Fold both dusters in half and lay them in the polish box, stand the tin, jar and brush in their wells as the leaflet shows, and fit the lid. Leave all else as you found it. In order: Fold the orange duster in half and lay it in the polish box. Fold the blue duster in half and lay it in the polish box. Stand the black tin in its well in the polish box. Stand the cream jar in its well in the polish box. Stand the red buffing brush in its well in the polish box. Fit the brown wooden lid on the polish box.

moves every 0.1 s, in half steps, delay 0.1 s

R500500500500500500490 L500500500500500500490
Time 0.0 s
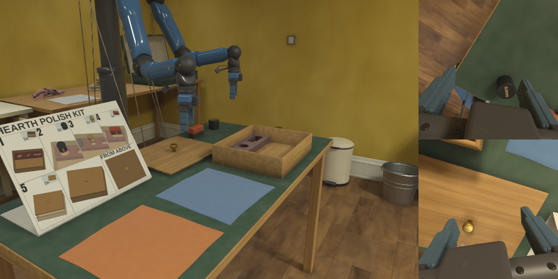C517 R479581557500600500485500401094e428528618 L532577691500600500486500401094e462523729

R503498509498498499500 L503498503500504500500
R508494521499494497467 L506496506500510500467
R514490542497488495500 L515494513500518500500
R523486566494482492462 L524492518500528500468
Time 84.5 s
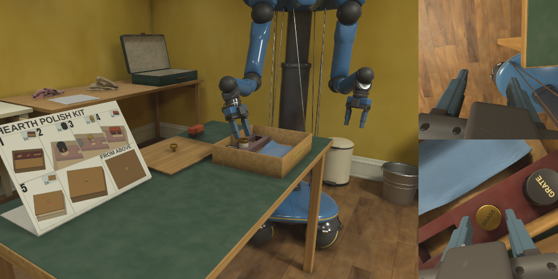C517 R535597582527590465421500439051e554554674 L667598617486598486431500573060e676561703

R439470573500536500500
R429484584500542500500
R425492590500546500500
R423494589500546500500
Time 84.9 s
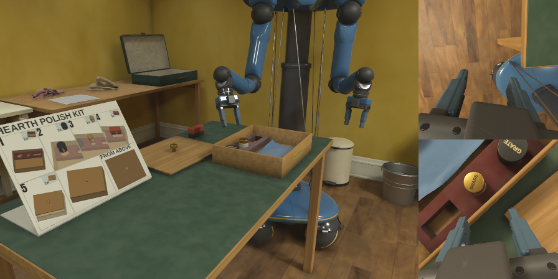C517 R523590597517590459407500462060e555558686 L667598618486598486431500573060e676561703

R422496588502546501500
R421498590501548503503
R425506590501550503500
R428514586502550501500
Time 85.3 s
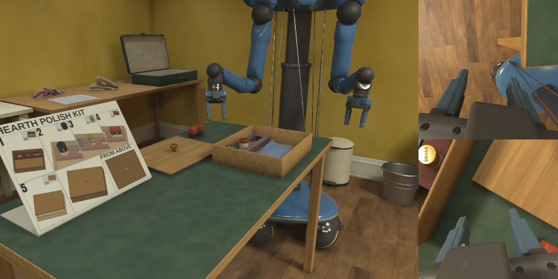C517 R506589617501590456400500497060e559561697 L667598618486598486431500573060e676561703

R433524584500548500500
R437534579500548500500
R447536569502544501500
R457534558502538501500
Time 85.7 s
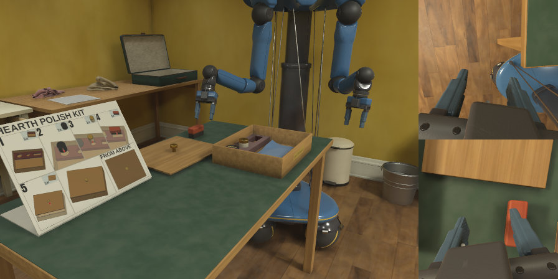C517 R491594636485590459406500534063e564561703 L667598618486598486431500573060e676561703

R468524542500528500500
R479516527500518500500
R490508512
R497502503500502500500
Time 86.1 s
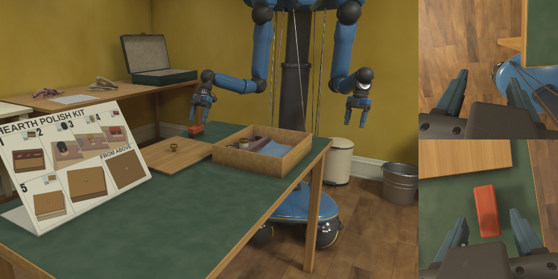C517 R484599646477590463416500554063e566561705 L667598618486598486431500573060e676561703

hold
hold
R501500496
R504504495
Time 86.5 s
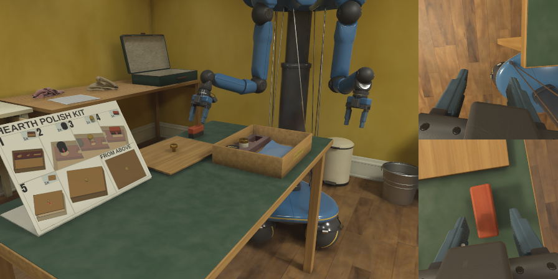C517 R483600646477590463416500555063e566561705 L667598618486598486431500573060e676561703

R503512490
R500520487
R494528486
R492530485
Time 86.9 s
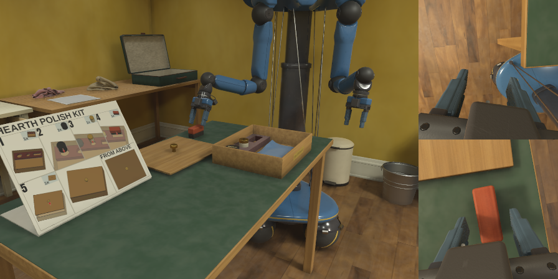C517 R484603644476590463416500555063e566561704 L667598618486598486431500573060e676561703

R495524490
R497516495
R499508497
hold
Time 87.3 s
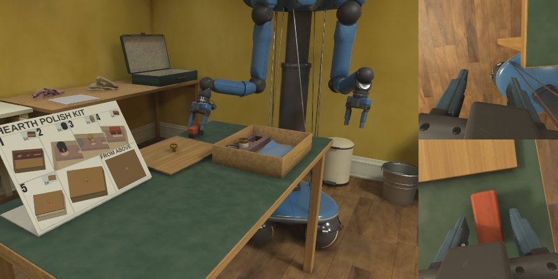C517 R482608641477590463416500555063e565561704 L667598618486598486431500573060e676561703

hold
R500500500502500501461
hold
hold
R500498500
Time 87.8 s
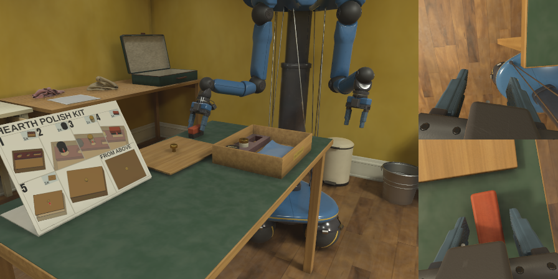C517 R482608641476590464416500555062e565561703 L667598618486598486431500573060e676561703

hold
hold
hold
hold
R500488500
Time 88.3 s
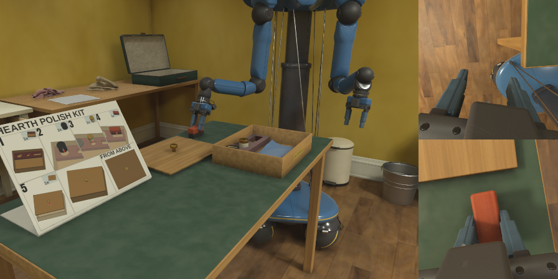C517 R482608641476590464416500555035e565561703 L667598618486598486431500573060e676561703

R503476499
R513464494
R525454487
R545450477
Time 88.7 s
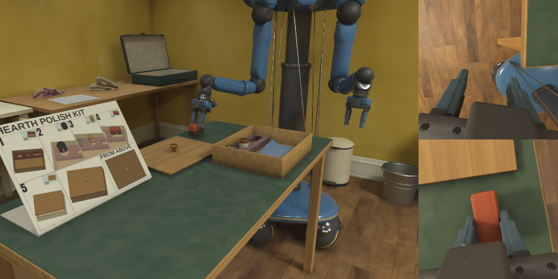C517 R484603641476590464416500555035e565561703 L667598618486598486431500573060e676561703

R565452466
R584458455498498499500
R594464450
R598470449
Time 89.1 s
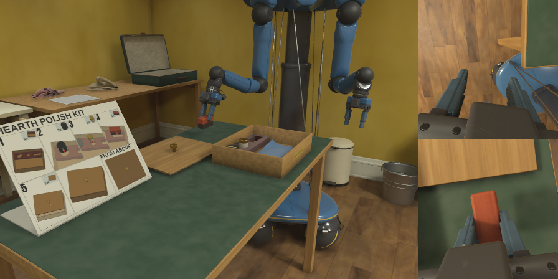C517 R497593633476590464416500554035e569561706 L667598618486598486431500573060e676561703

R599472447
R599474446
R599478446
R599484446
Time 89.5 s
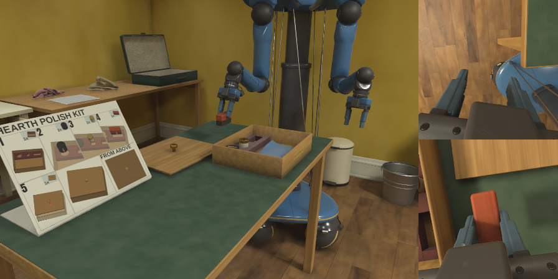C517 R519586622476590464416500554035e570561708 L667598618486598486431500573060e676561703

R599490446
R594500448
R584510453
R566526464
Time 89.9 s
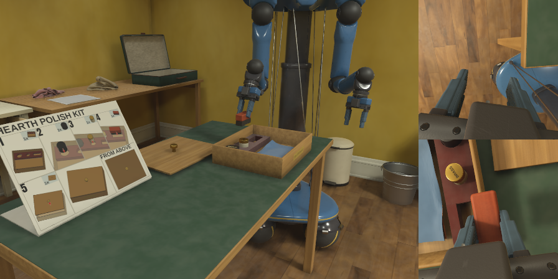C517 R541584610476590463416500554035e568561704 L667598618486598486431500573060e676561703

R545538477
R523544486500498500500
R508544494
R502536501
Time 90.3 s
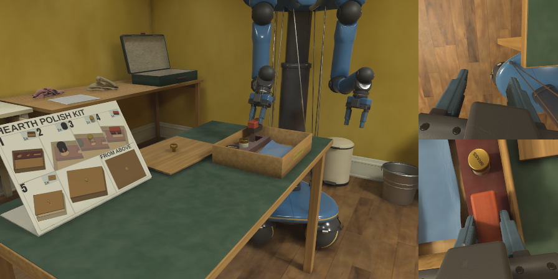C517 R551592604476590464416500554035e569561702 L667598618486598486431500573060e676561703

R499522502
R500510500
hold
hold
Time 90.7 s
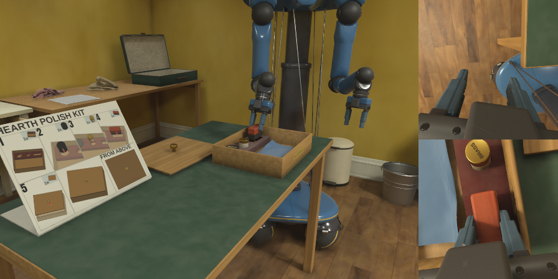C517 R552598604476590463416500553035e569561703 L667598618486598486431500573060e676561703

hold
R500500500
R498502499
R496506499
R498508499
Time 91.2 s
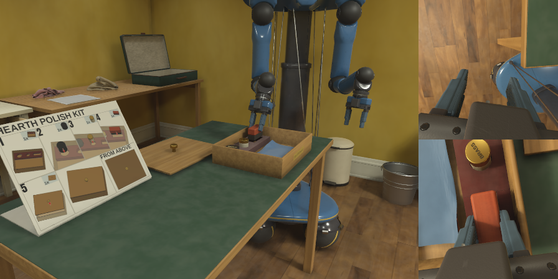C517 R551598604476590463416500553035e569561703 L667598618486598486431500573060e676561703

R500510500
R500510500
R500508500
R500508500
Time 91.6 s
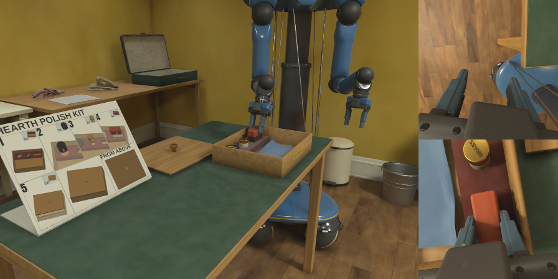C517 R551600603476590463416500553035e569561704 L667598618486598486431500573060e676561703

R500510500
R500510500
R500510500
R502508501
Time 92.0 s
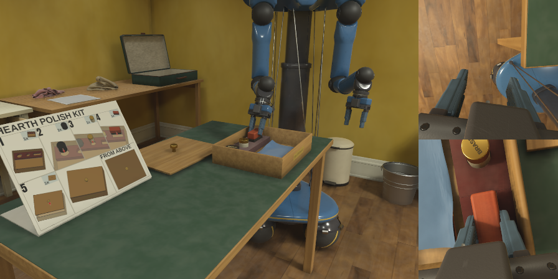C517 R551603603476590463416500554035e569561704 L667598618486598486431500573060e676561703

R501508503
R499510502
R500510500
R500508500
